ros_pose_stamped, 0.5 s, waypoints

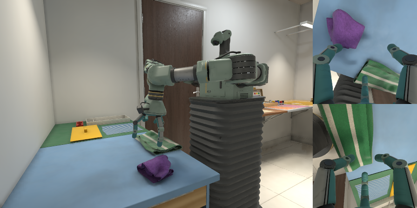R 517 -72 921, 26 -1 -97, 79 -58 22, 56, tips 0 -36 146, 31 18 147, -31 18 147. L 608 166 905, 12 -4 -99, 87 -48 12, 119, tips 0 68 147, 58 -34 148, -59 -34 147. Base. Camera 855 727 1104, -43 -89 -11, -90 44 -2
right_pose: {position: {x: 0.5165, y: -0.0725, z: 0.9214}, orientation: {x: 0.881, y: 0.454, z: 0.116, w: 0.063}}
right_gripper: {position: 0.0556}
right_thumb: {thumb_x: 0.0000, thumb_y: -0.0358, thumb_z: 0.1465}
right_index: {index_x: 0.0311, index_y: 0.0179, index_z: 0.1467}
right_middle: {middle_x: -0.0310, middle_y: 0.0178, middle_z: 0.1465}
left_pose: {position: {x: 0.6082, y: 0.1665, z: 0.9051}, orientation: {x: 0.859, y: 0.509, z: 0.042, w: 0.047}}
left_gripper: {position: 0.1191}
left_thumb: {thumb_x: 0.0000, thumb_y: 0.0676, thumb_z: 0.1471}
left_index: {index_x: 0.0585, index_y: -0.0335, index_z: 0.1476}
left_middle: {middle_x: -0.0586, middle_y: -0.0338, middle_z: 0.1474}
base: {forward: 0.0000, left: 0.0000, turn_left: 0.000}

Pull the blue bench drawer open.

right_pose: {position: {x: 0.5017, y: -0.0630, z: 0.9244}, orientation: {x: 0.859, y: 0.494, z: 0.113, w: 0.070}}
right_gripper: {position: 0.0561}
right_thumb: {thumb_x: 0.0000, thumb_y: -0.0359, thumb_z: 0.1464}
right_index: {index_x: 0.0316, index_y: 0.0177, index_z: 0.1466}
right_middle: {middle_x: -0.0316, middle_y: 0.0176, middle_z: 0.1465}
left_pose: {position: {x: 0.6292, y: 0.2466, z: 0.9043}, orientation: {x: 0.965, y: 0.264, z: 0.001, w: 0.002}}
left_gripper: {position: 0.1326}
left_thumb: {thumb_x: 0.0000, thumb_y: 0.0743, thumb_z: 0.1467}
left_index: {index_x: 0.0642, index_y: -0.0368, index_z: 0.1467}
left_middle: {middle_x: -0.0646, middle_y: -0.0369, middle_z: 0.1468}
base: {forward: -0.0001, left: -0.0001, turn_left: 0.000}
